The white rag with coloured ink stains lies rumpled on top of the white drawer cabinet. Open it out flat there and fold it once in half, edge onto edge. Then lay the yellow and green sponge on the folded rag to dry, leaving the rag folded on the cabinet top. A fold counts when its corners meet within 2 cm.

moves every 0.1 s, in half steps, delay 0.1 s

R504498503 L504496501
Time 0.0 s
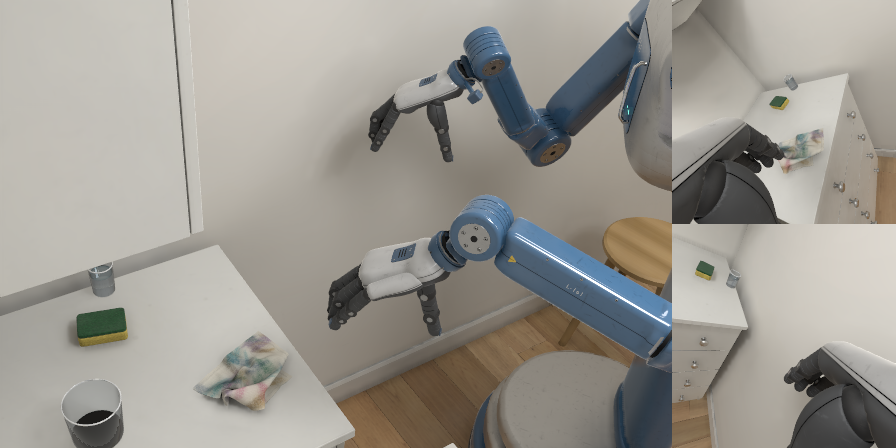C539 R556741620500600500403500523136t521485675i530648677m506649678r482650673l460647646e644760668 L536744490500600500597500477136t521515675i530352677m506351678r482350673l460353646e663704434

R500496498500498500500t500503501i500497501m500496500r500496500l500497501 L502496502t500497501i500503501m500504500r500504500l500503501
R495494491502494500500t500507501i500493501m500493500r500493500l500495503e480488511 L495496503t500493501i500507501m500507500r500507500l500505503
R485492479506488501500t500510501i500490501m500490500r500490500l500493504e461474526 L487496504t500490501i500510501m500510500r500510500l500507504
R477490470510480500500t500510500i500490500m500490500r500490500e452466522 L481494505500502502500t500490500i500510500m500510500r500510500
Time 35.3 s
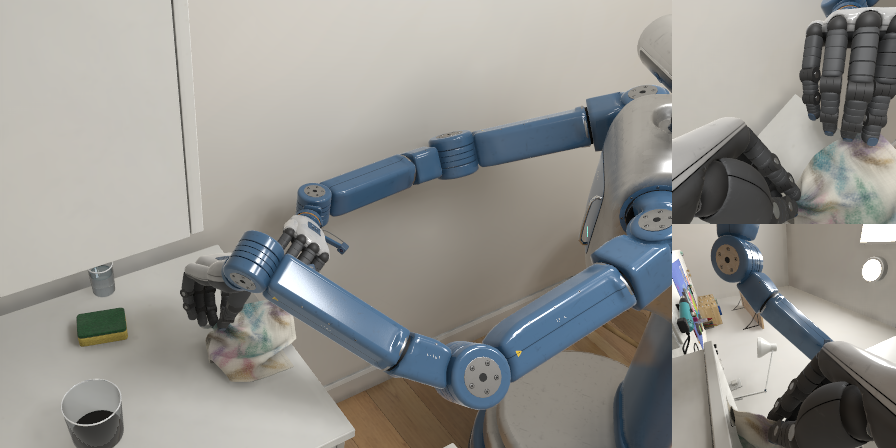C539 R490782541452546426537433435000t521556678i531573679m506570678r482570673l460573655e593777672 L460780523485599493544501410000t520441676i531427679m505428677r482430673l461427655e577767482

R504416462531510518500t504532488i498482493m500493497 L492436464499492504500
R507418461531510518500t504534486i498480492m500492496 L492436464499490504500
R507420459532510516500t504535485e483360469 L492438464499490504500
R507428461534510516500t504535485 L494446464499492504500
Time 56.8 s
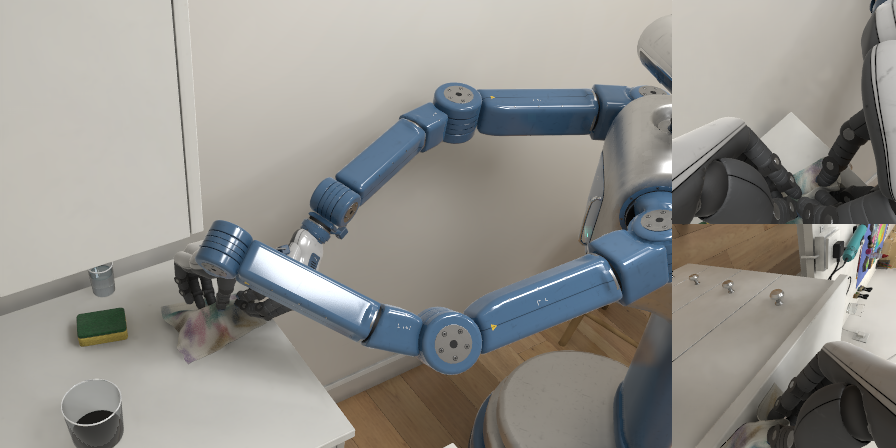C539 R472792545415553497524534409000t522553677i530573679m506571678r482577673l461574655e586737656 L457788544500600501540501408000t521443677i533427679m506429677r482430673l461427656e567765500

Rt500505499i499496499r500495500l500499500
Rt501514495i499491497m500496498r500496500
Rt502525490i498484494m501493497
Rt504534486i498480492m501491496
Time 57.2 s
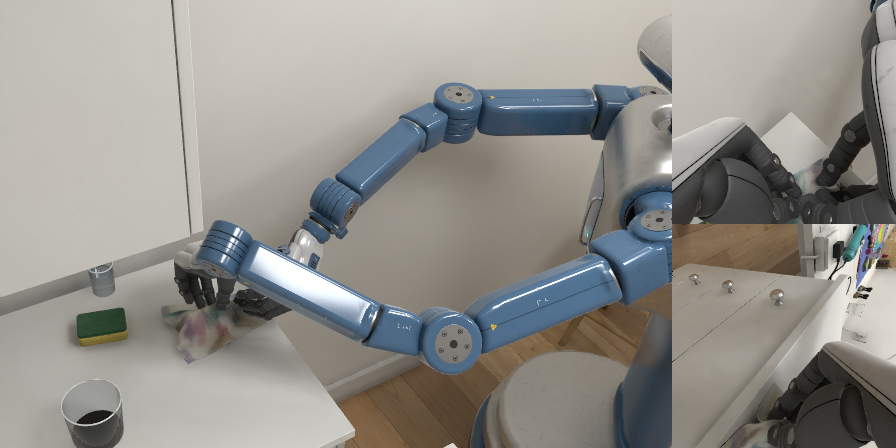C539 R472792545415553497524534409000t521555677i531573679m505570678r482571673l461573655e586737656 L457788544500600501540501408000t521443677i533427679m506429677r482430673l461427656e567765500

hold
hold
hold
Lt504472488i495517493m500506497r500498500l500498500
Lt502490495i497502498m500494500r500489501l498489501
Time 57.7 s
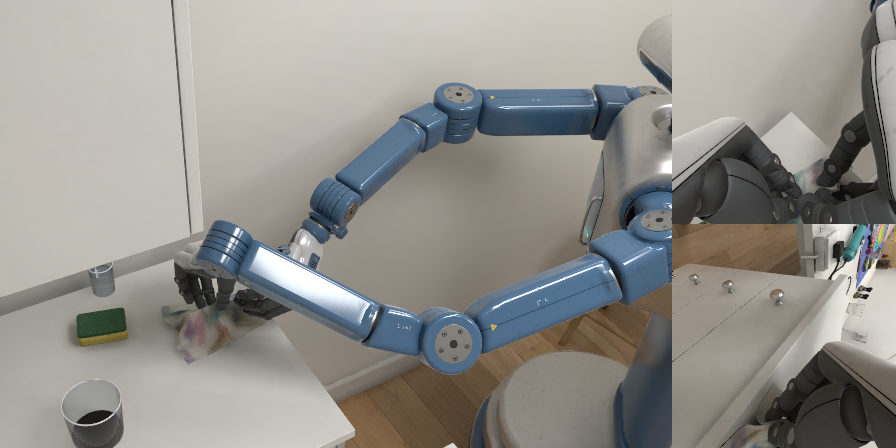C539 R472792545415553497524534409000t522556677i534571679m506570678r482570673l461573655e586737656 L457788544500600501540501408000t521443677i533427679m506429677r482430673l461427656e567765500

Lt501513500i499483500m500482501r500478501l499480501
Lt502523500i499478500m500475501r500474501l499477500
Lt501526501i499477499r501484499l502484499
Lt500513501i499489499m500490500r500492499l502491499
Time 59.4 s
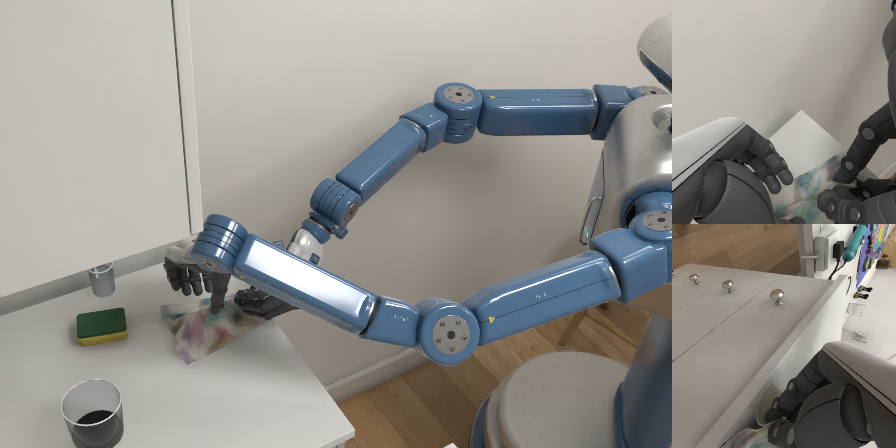C539 R472792545415553497524534409000t522556677i534571679m506570678r482570673l461573655e586737656 L451784542496600499542501409043t521465677i529401678m505402678r482401672l461399655e565760502

L443492478495490517500
L448494481495492517500
L464496486494494513500
L479496490494494509500
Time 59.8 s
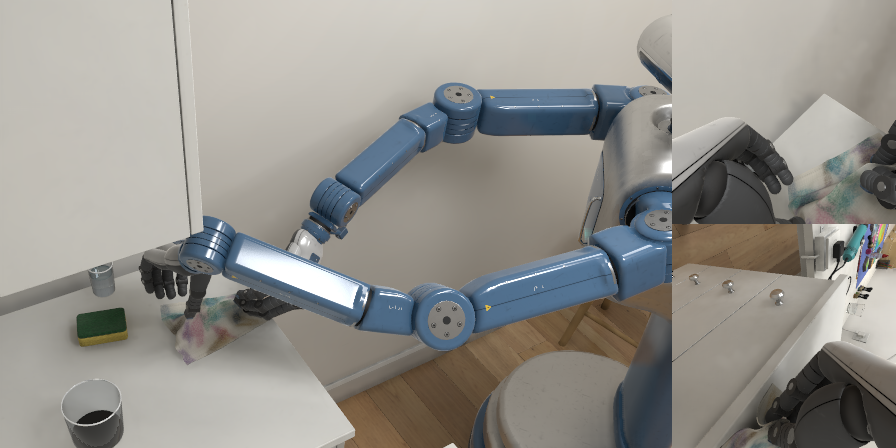C539 R472792545415553497524534409000t522556677i534571679m506570678r482570673l461573655e586737656 L439783537486599496548503412043t521465677i529401678m505402678r482401672l461399655e563755506

hold
hold
hold
L508498503496502499500
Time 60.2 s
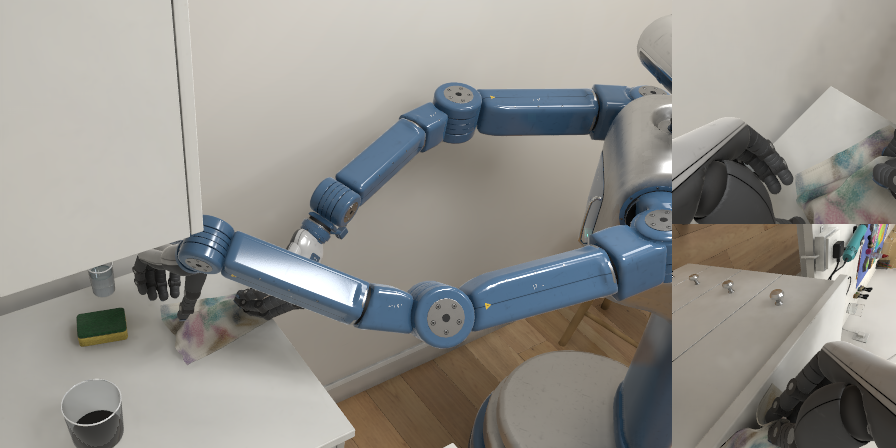C539 R472792545415553497524534409000t522556677i534571679m506570678r482570673l461573655e586737656 L436783536484598494549503413043t521465677i529402678m505402678r482401672l461399655e563754506

L511502504490502496500
L519504507481504495500
L525508508473504491500
L525512508473504491500
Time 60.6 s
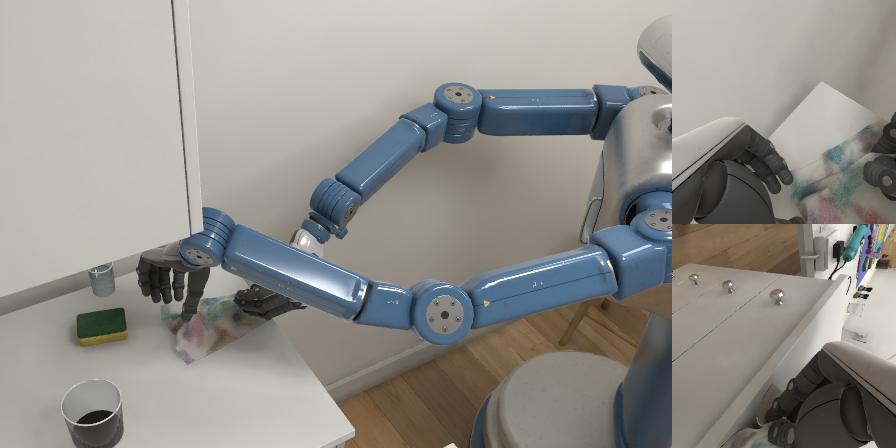C539 R472792545415553497524534409000t522556677i534571679m506570678r482570673l461573655e586737656 L439785536486598484547493412043t521465677i529402678m505402678r482401672l461399655e562754507

L521518506477504492500
L515524505483504495500
L510526504489504496500
L506520501492502497500
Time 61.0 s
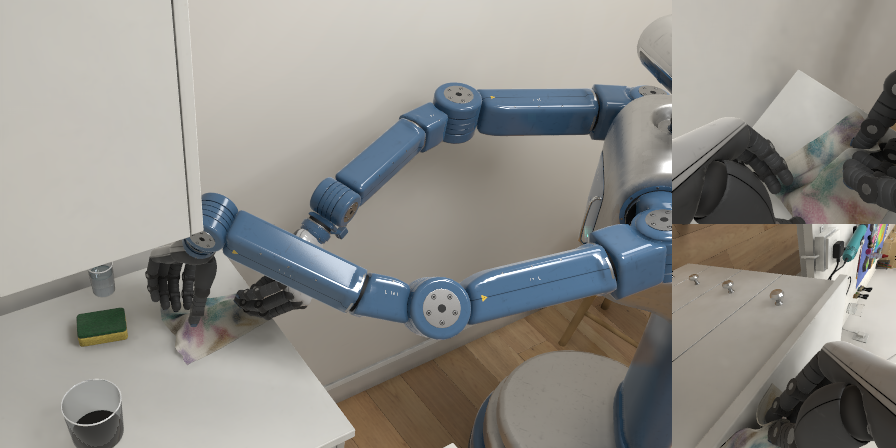C539 R472792545415553497524534409000t522556677i534571679m506570678r482570673l461573655e586737656 L442789536490595470544477413043t521465677i529402678m505402678r482401672l461399655e562754509

L506512501496502499500
hold
L506498501500500500500
R504496501
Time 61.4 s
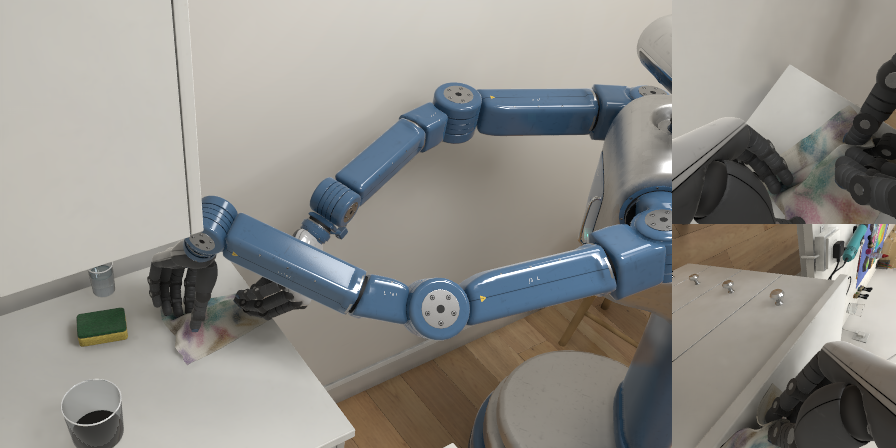C539 R472792545415553497524534409000t522556677i534571679m506570678r482570673l461573655e586737656 L443792536491594467543474413043t521465677i529401678m505402678r482401672l461399655e562755510

Lt500498500i500501500m500502500r500501500l500501500
Lt500495500i500504500m500505500r500505500l500505500
Lt500495500m500505500
Lt500495500i500504500m500505500r500505500l500505500
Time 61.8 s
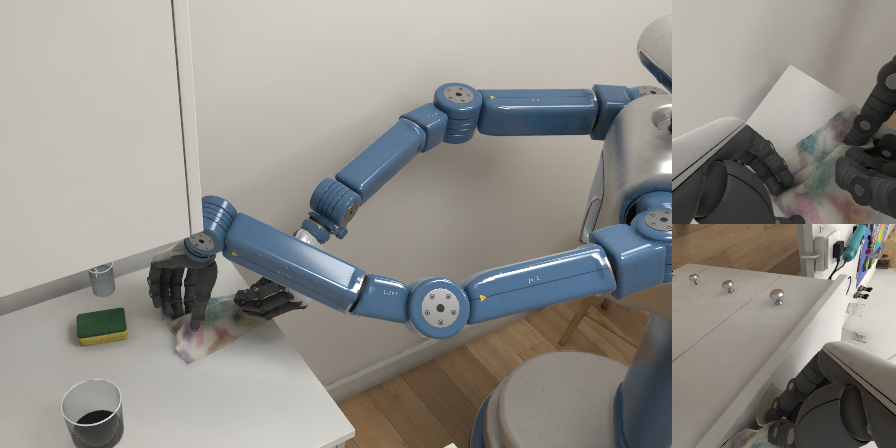C539 R472792545415553497524534409000t522556677i534571679m506570678r482570673l461573655e586737656 L443792536491594467543474414036t521462677i529404678m505405678r482404672l461402655e561755510

Lt500495500i500504500m500505500r500505500l500505500
Lt500496500i500504500m500505500r500505500l500506500
Lt500496500i501505500m500505500r500505500l500506500
Lt500496500i501505500m500505500r500505500l500506500
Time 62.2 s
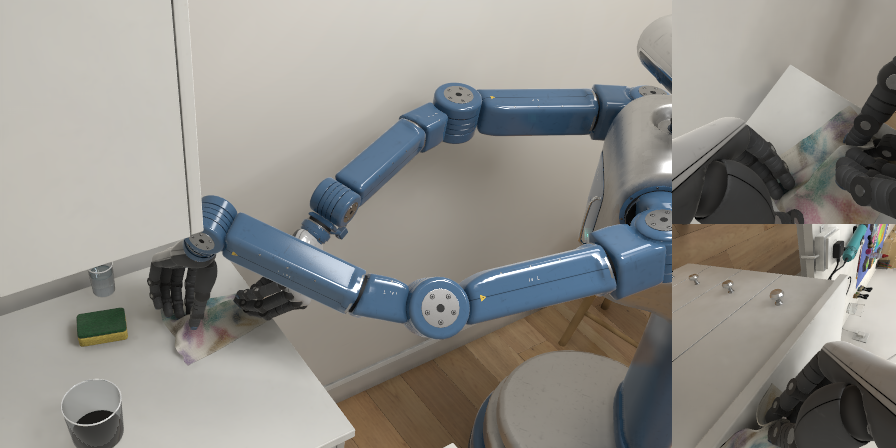C539 R472792545415553497524534409000t522556677i534571679m506570678r482570673l461573655e586737656 L443792536491594468543474413025t522456677i529409678m505411678r482411672l461409655e561755510

Lt500496500i500505500m500505500r500505500l500506500
Lt500495500i500505500m500505500r500505500l500506500
Lt500495500i500505500m500505500r500505500l500506500
Lt500495500i500505500m500505500r500505500l500506500
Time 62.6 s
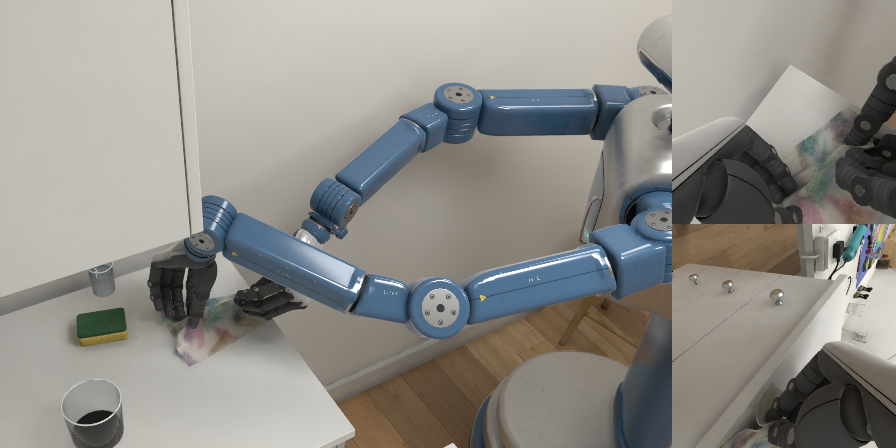C539 R472792545415553497524534409000t522556677i534571679m506570678r482570673l461573655e586737656 L443792536491594468543474413013t522451677i530416678m505418678r482417673l461416656e561755510

Lt499495500i500505500m500506500r500505500l500506499
Lt499495500i500505500m500506500r500505500l500506499
Lt500495500i500505500m500506500r500505500l500506500
Lt500495500i500505500m500506500r500505500
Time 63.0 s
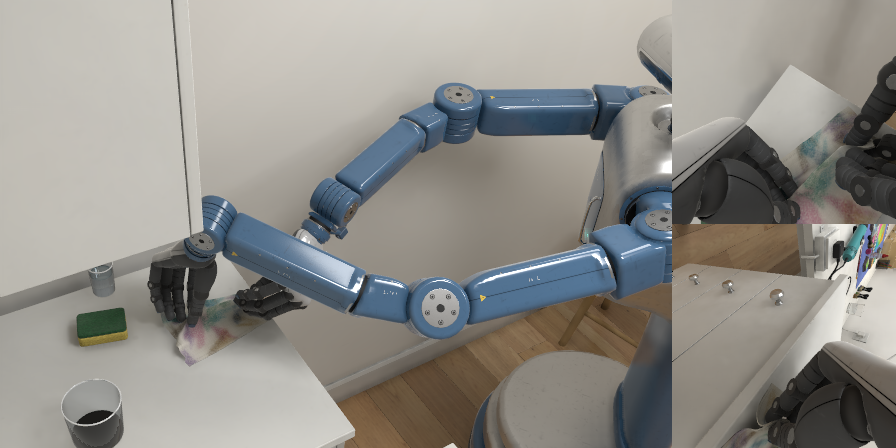C539 R472792545415553497524534409000t522556677i534571679m506570678r482570673l461573655e586737656 L443792536491594468543474414000t521445677i530422678m505425678r482424673l460424655e561755510

Lt500494500i500506500m500505500r500505500
Lt500493499i500507499r500504500
Lt500492497i499506498m501504498
Lt502479492i498512495m501507496
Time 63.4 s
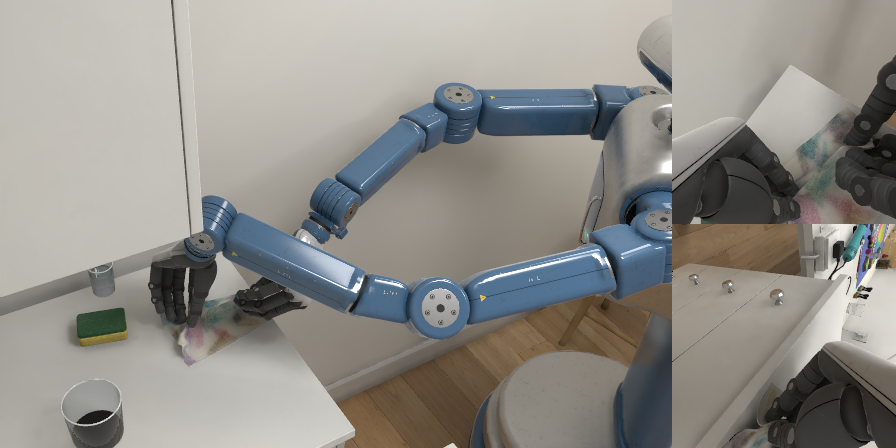C539 R472792545415553497524534409000t522556677i534571679m506570678r482570673l461573655e586737656 L443792536491594468543474413000t521444678i531425679m505428679r482429673l460427655e561755510

Lt503467487i498518493m501510495
Lt504464485i498520492m501510494
hold
Lm501510495
hold
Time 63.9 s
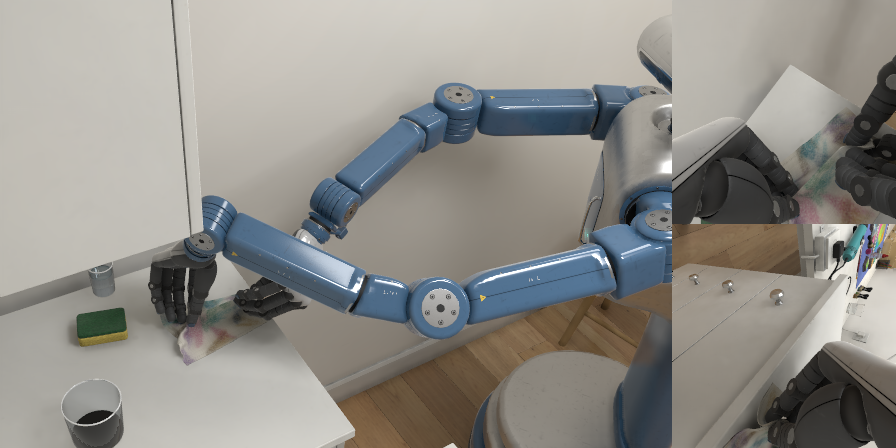C539 R472792545415553497524534409000t522556677i534571679m506570678r482570673l461573655e586737656 L443792536491594467543474413000t521442677i529424679m506429679r482430673l460427655e561755510

hold
R506486501498500500500 L505486497502500502500
R507474497494500499500 L508474491504500503500
R510454492488498498500 L513456482510500504500e505486481
R512442488485498495500 L516442476513500506500
R515438484479496494500 L520436465517498509500
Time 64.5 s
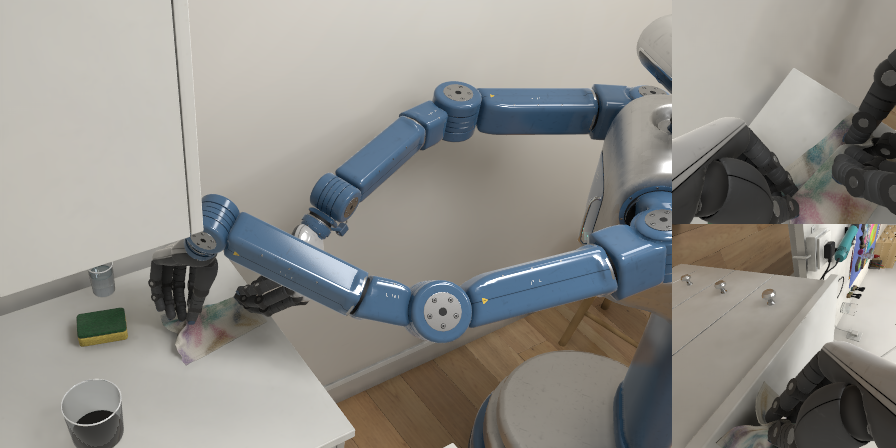C539 R473787544416554495525530408000t522556677i534572679m506570678r482570673l461573655e586736657 L443788534489595470543478413000t521442677i529424679m506429679r482430673l460427655e562754507

R518442479475496492500 L525440460521498510500
R518452479473494491500 L526450454523498510500
R516460476473494491500 L524460453523498510500
R513474484477496492500e501526496 L518472465519498507500
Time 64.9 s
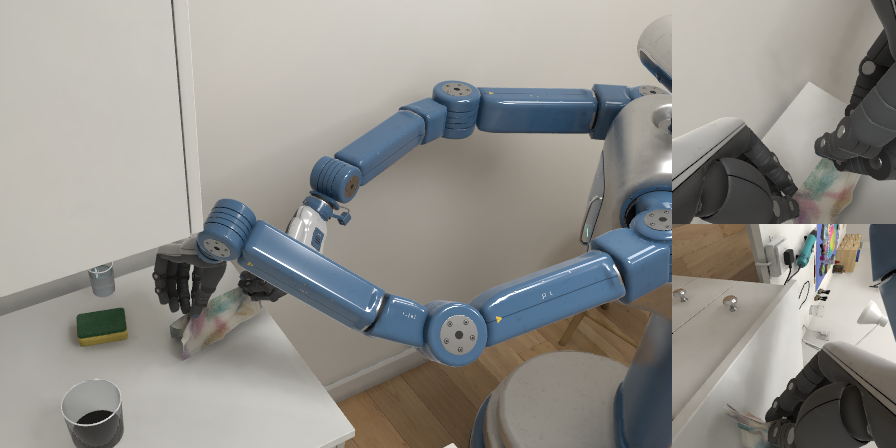C539 R476775538419557483529513405000t521556677i534572679m506570678r482570673l461573655e586738660 L447776527482597483545493411000t521442677i529424679m506429679r482430673l460427655e567756494

R510480490485498495500e501512494 L512482478513500504500
R506488499492498499500e501512492 L508490491
hold
hold
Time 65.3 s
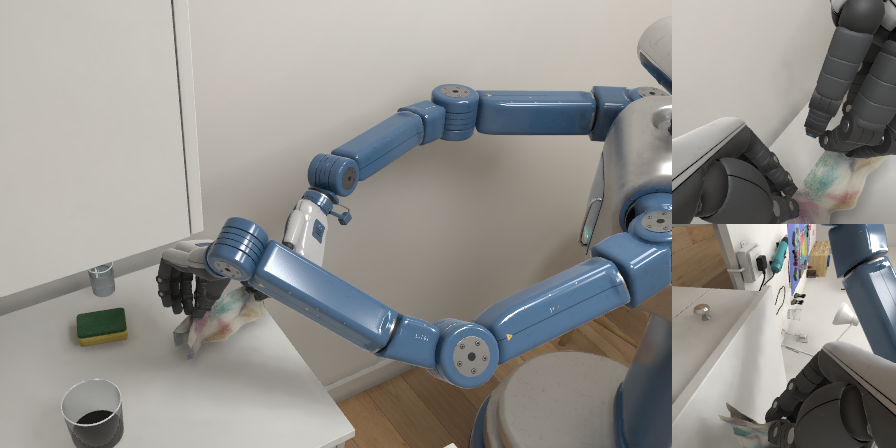C539 R478772535422558474531500405000t521556677i534572679m506570678r482570673l461573655e586740662 L449772522478597493545504411000t521442677i529424679m506429679r482430673l460427655e571759488

hold
hold
hold
hold
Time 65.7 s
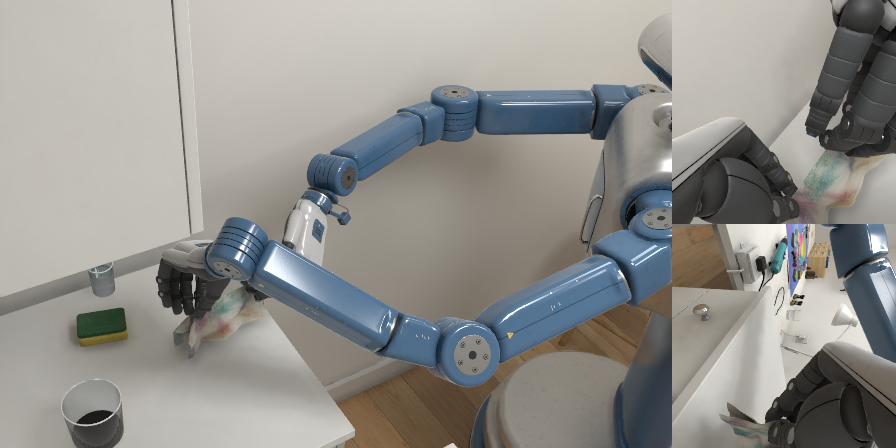C539 R478772535422557474532500405000t521556677i534572679m506570678r482570673l461573655e586740662 L449772522479597493546504411000t521442677i529424679m506429679r482430673l460427655e571759488

R506496501
L502498502
hold
R504496503
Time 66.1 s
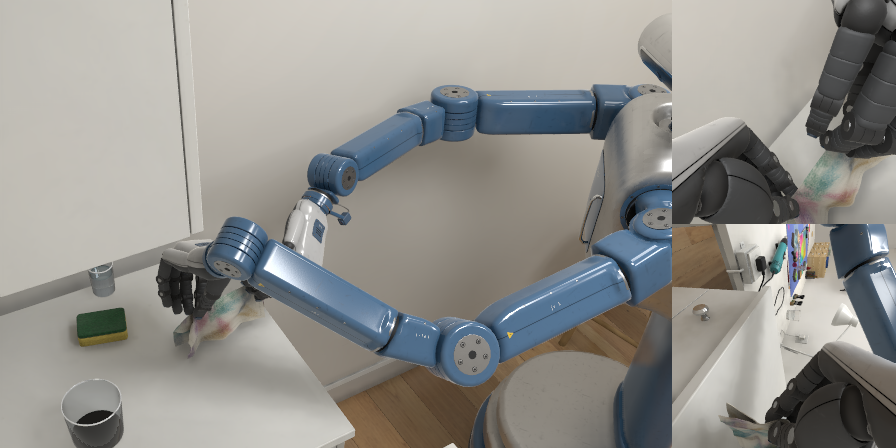C539 R478772535422557474532500405000t521556677i534572679m506570678r482570673l461573655e586740661 L449772522479597493546504411000t521442677i529424679m506429679r482430673l460427655e571758488

hold
hold
hold
hold
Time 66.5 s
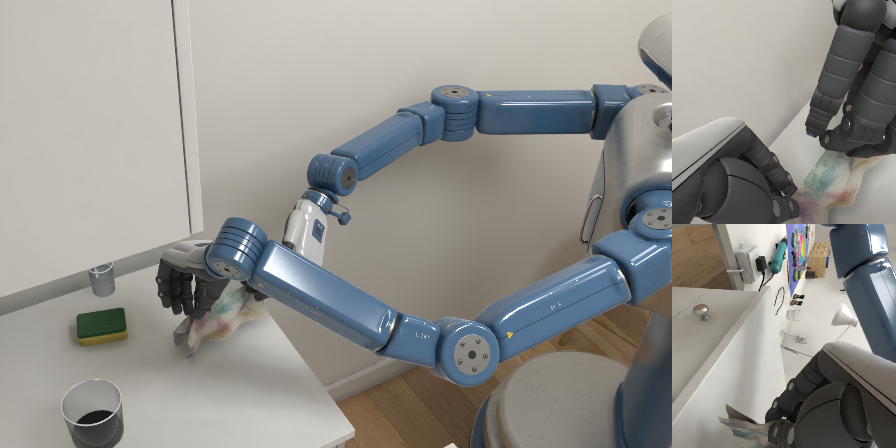C539 R478772535422557474532500405000t521556677i534572679m506570678r482570673l461573655e586740661 L449772522479597493546504411000t521442677i529424679m506429679r482430673l460427655e571758488

hold
hold
L504496503
hold
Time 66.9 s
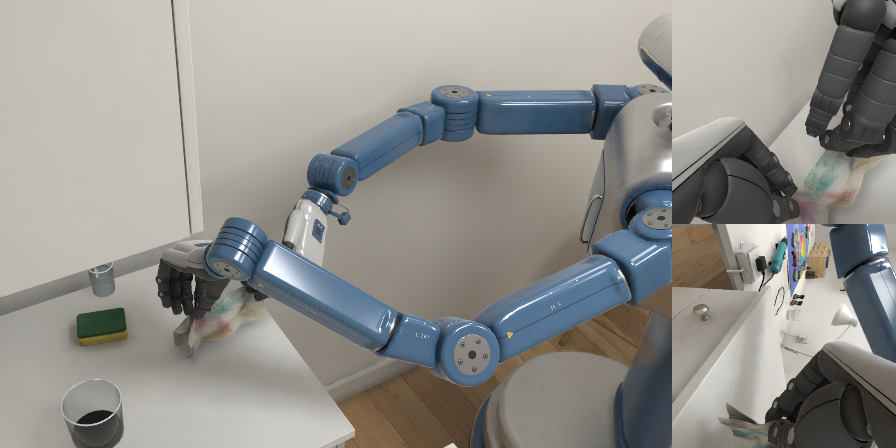C539 R478772535422557474532500405000t521556677i534572679m506570678r482570673l461573655e586740661 L449772522479597493546504411000t521442677i529424679m506429679r482430673l460427655e571758488

hold
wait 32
R503502505 L501500504499498506500
R500510510 L501504508496498511500
R495524519 L497514518495500517500
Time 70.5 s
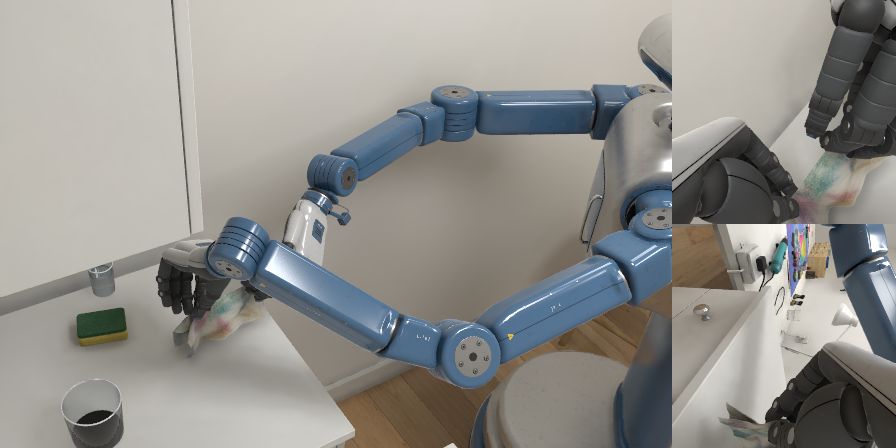C539 R477773535422558474532500405000t521556677i534572679m506570678r482570673l461573655e586741662 L449772522476597492546504411000t521442677i529424679m506429679r482430673l460427655e572759488

R489532529 L493522531495500517500
R485540540e501522508 L485534542496500513500
R479542549e502518513 L480540547
R476538555e501530508 L477542551499500504500
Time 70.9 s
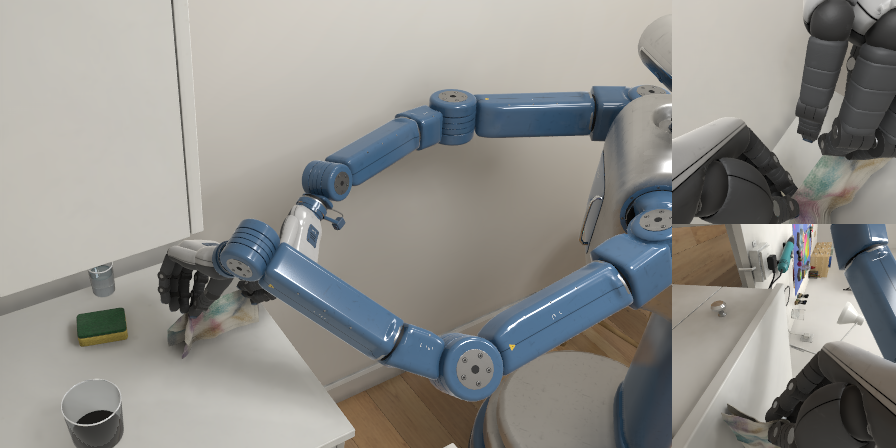C539 R474780541422557474532500405000t521556677i534572679m506570678r482570673l461573655e586745664 L446779529467594489546506411000t521442677i529424679m506429679r482430673l460427655e574766486

R477538553e505542505 L475536551
R479534549e504538501 L477536549
R479528549 L478532545
R483522542 L481526541
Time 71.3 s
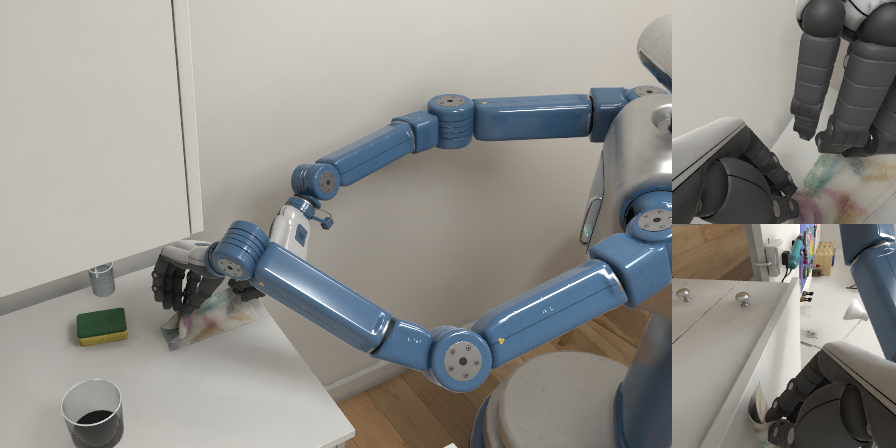C539 R468789552422557474532500405000t521556677i534572679m506570678r482570673l461573655e587750668 L440787539466593489546506411000t521442677i529424679m506429679r482430673l460427655e571770493

R488518536e499512494 L484518536
R491508527e501502494 L490510525
R497500518e499498492 L495504515
R503498509 L499500508
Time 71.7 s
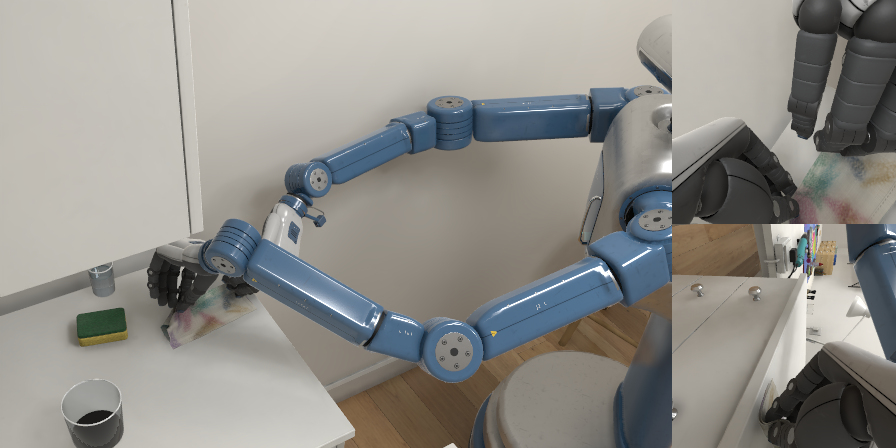C539 R465792558422557473532499405000t521556677i534572679m506570678r482570673l461573655e587753671 L436791545466593489546506411000t521442677i529424679m506429679r482430673l460427655e569770500

hold
hold
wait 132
R504496503t503528489i495485494m500494496r500502500l500503500 Lt503471488i499517493m500506496r500497500l500497500
Rt501510495i496500498m500506498r500511501l500509501 L502496500t502490495i500502497m500494498r500489501l498489501
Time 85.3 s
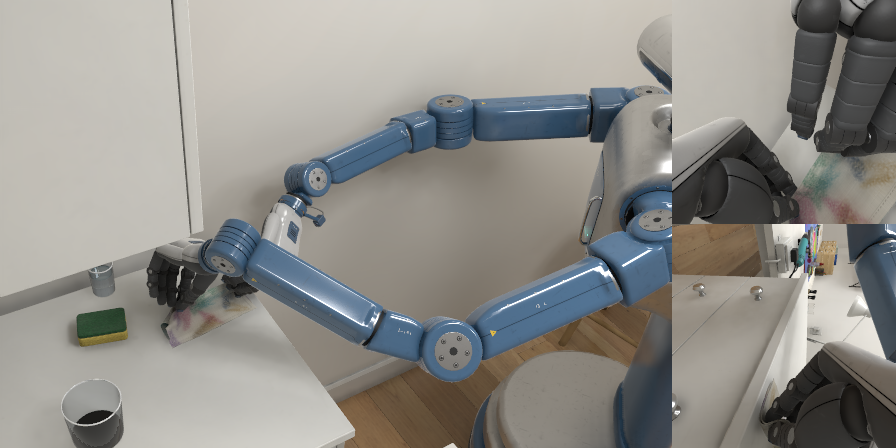C539 R465793559422557474532500405000t521556677i534572679m506570678r482570673l461573655e587752671 L436792546466593489546506411000t521442677i529424679m506430679r482430673l460427655e568771500

Rt500491499i497515501m500518501r500518500l499520501 Lt501511499i500490499m500482501r501488500l499483501
Rt501484500i498518500m501514499r501514500l500514500 L504496503t500518500i500482501m501486500r500482500l501482500
Rt502480501i498521500m500515500r500511500l501508499 Lt500521501i500484500m500485500r500487500l502489499
R504494503t500490501i499509499m500508500r500506500l501506499 Lt500510500i500493499m500493499l501494499
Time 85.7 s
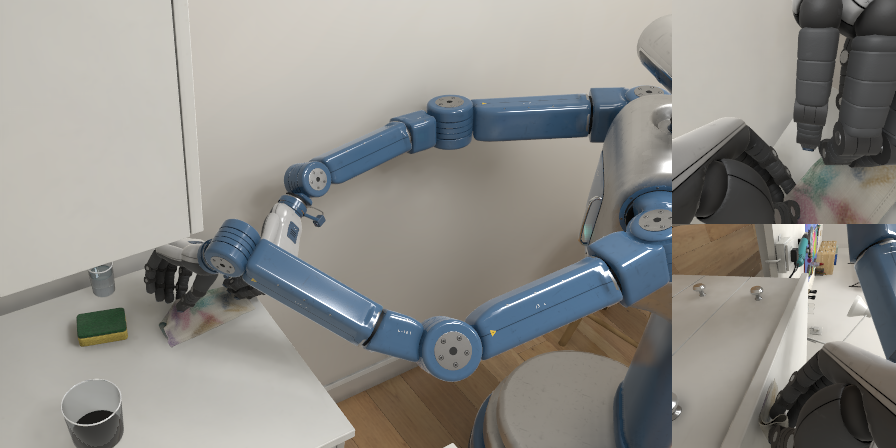C539 R464793559422557474532500405014t521550676i531584679m506585678r482587673l460590656e587752671 L436792546466593489546506411014t522450676i529414679m506415678r483416673l460410656e568771500

Rt500498500i500502499r500504500 Lt500502500r500497500
Ri500498500 Li500501500
R504496503t500501500i500498500
R503498505 L501498504
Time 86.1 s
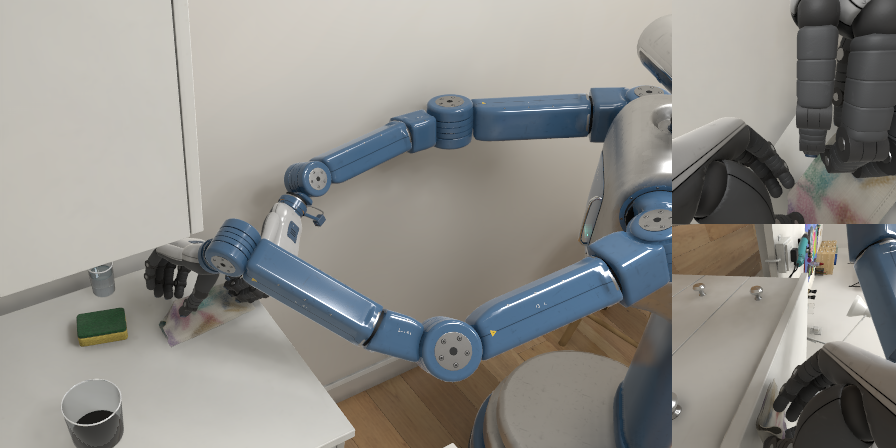C539 R464793559422557474532500405031t522540676i530593678m506592678r482593673l461595655e587752671 L436792546466593489546506411031t521460676i529407678m506408677r482407673l461405655e568771500

R501498506 L501500506
R500500510 L498500510
R497500516 L495500515
R492502523 L492500523
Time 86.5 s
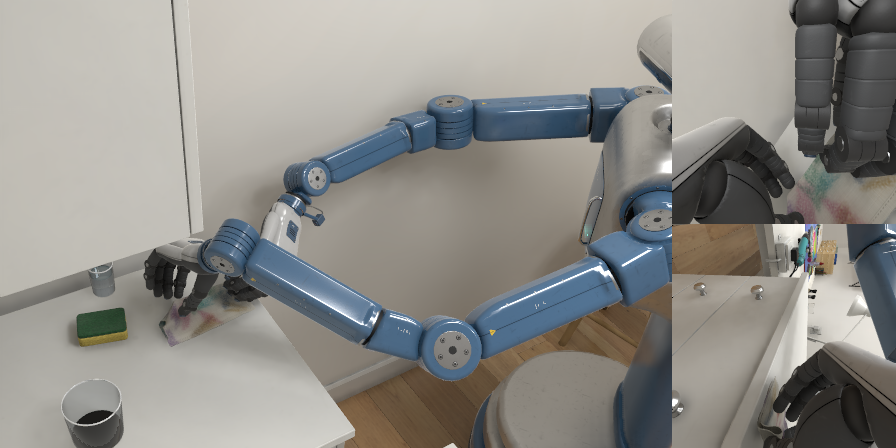C539 R464793560422557474532500405030t521540676i530592678m506592678r482593673l461596655e587753671 L435792547466593489546506411030t521459676i529408678m506408677r482407673l461404655e568771501

R489502527 L489502527
R489504529 L489504529
R492502525 L490504525
R494502521 L493500519
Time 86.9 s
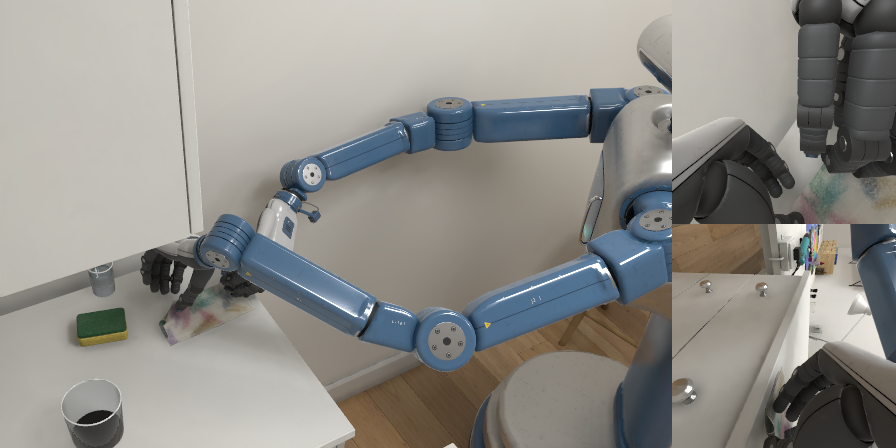C539 R461794565422557474532500405030t521540676i530592678m506592678r482593673l461596655e587755672 L433794552466593489546506411030t521459676i529408678m506408677r482407673l461404655e566769506

R498494510 L498492514
R501486506 L503484507
R504470503 L504472501
R506454503500502500500 L502458498t500501500m500499500r500499500l500499500
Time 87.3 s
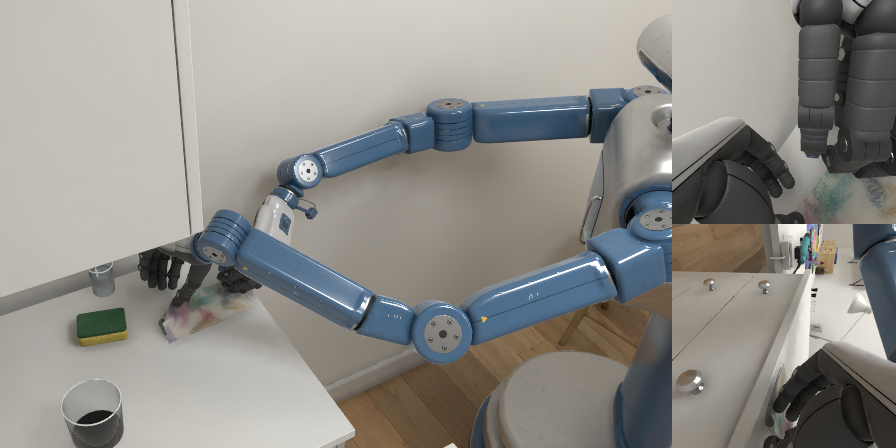C539 R460794568423557474532500405030t521540676i530592678m506592678r482593673l461596655e587755672 L431793555466593489546506411030t521459676i529408678m506408677r482407673l461404655e565768509

R508442503501506496500e495456493 L500450498500500502500t500504500i500496500m500496500r500496500l500495500
R509438508504512490500 L497450495497502504500t500508500i500492500m500492500r500492500l500492500
R510436512505518485500 L493462491497502508500t500510500i500490500m500490500r500490500l500490500
R516444515505522481500 L490474488496502510500t500511500i500490500m500489500r500490500l500490500
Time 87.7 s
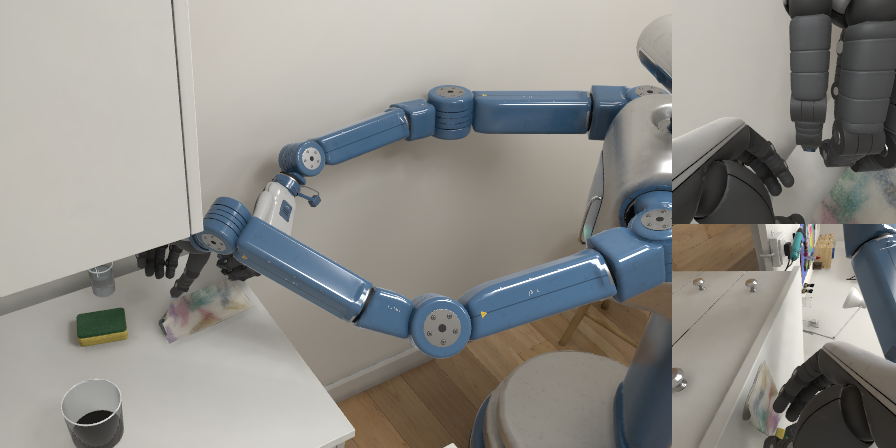C539 R460784569423560478527500404030t521540676i530592678m506592678r482593673l461596655e586745674 L430785554464593488545506411039t521463677i529404678m506404677r482403673l461400655e564764509

R515448517504526478500 L488486486496502510500t500511500i500490500m500489500r500490500l500490500
R515450519502530476500 L486486485494502509500t500511500i500489500m500490500r500489500l501490500
R517450519502530474500 L486488485494504509500t500511500i500489500m500490500r500489500l500489500
R517450521500530474500 L486488485496504511500t500509500i500491500m500491500r500491500l501495500
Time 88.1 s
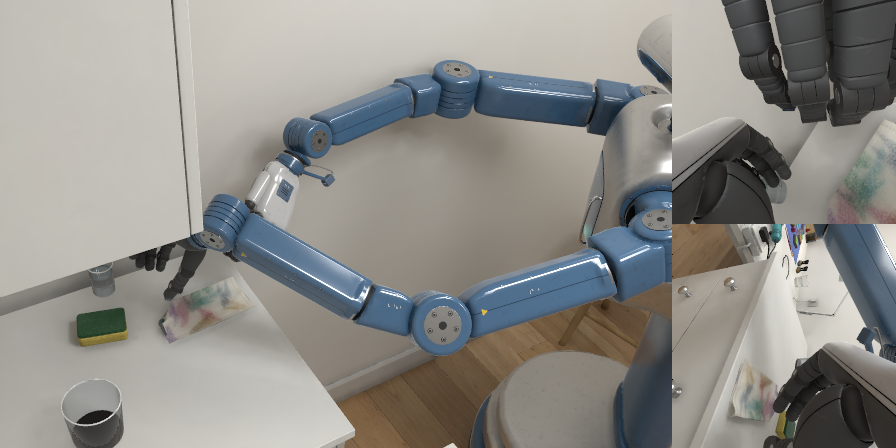C539 R463774573431572493509499400030t521540676i530592678m506592678r482593673l461596655e587730674 L427781551458590486543506410067t521477677i529390678m506389678r482389673l461386655e563762509

R517450521498530475500e504448466 L487488483496502511500l500495500
R517452519498528475500e504458462 L487488483494502511500
R515450521498528475500e503480460 L486488485494504511500
R514454523496530475500 L486488485496504511500
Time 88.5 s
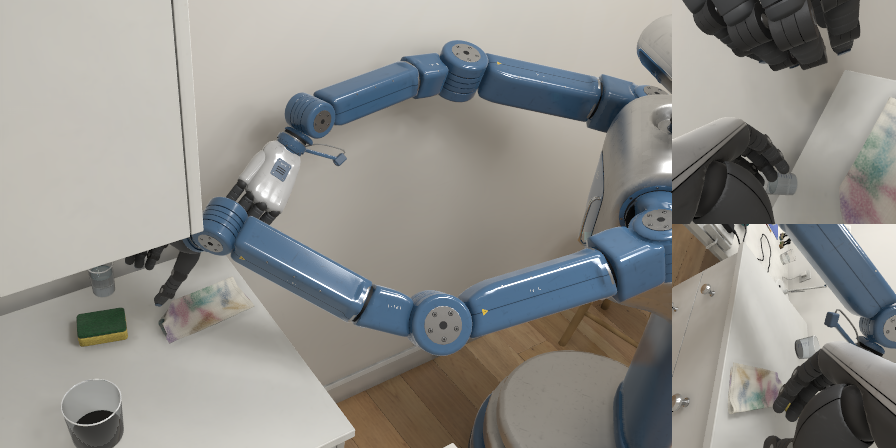C539 R467765577446584506487499401030t521540676i530592678m506592678r482593673l461596655e588717671 L423779547452586485541506409084t521486677i530381678m506381677r482380673l461377655e563761508

R514456525494530477500 L486490485496502510500
R514454523494530477500 L486490485496502510500
R514456523494528479500 L490488488496502510500
R513460518493524483500 L492488488496502510500
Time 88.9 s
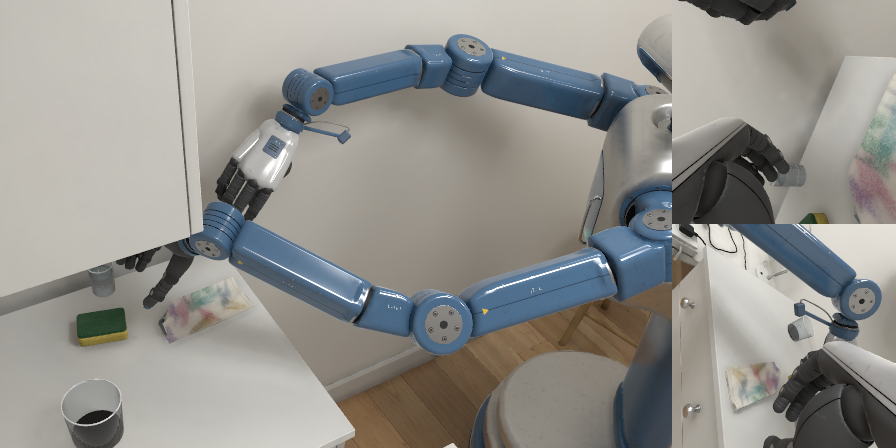C539 R470757583464593513466500406030t521540676i530592678m506592678r482593673l461596655e589711667 L419777544445582483538507408084t521486677i530381678m506380677r482380673l461377655e563760508

R511470516494518487500 L493490491497502508500
R508478512495512491500 L495492495497502506500
R505486507497506495500
R506494503
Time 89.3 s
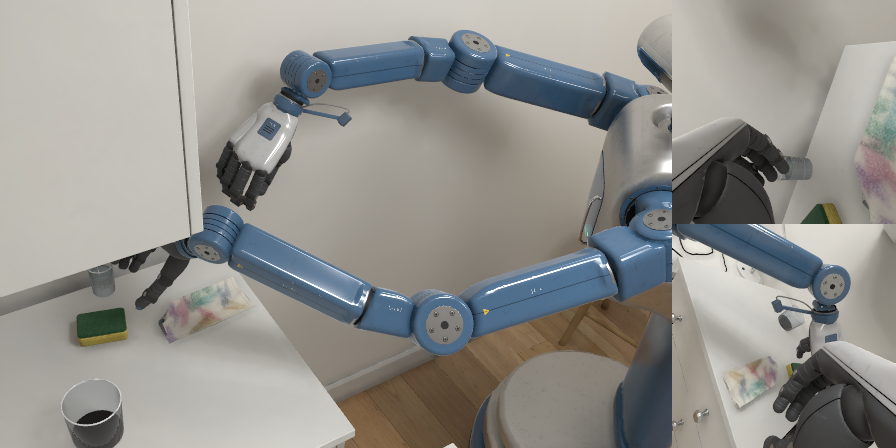C539 R472751586476596512453500412030t521540676i530592678m506592678r482593673l461596655e590708664 L416776541441579483536507407084t521486677i530381678m506380677r482380673l461377655e563760507

L504496501
hold
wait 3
R505498505 L506496503
hold
